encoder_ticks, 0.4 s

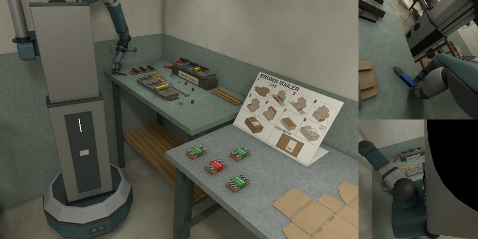R joints 51 71 84 63 169, 304 -313 866, 6 10 -99, -74 67 2, 4, tips 13 30 125, 16 55 126, 7 44 74. Torso joints 820. Base. Camera -1481 73 1536, 78 -38 -50, -41 -91 4
2626,2857,3008,2769,3975,4,13,30,125,16,55,126,7,44,74,820,0,0,2048

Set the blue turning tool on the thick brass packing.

2625,2867,3000,2774,3975,0,16,47,119,19,35,119,7,44,70,820,0,0,2048
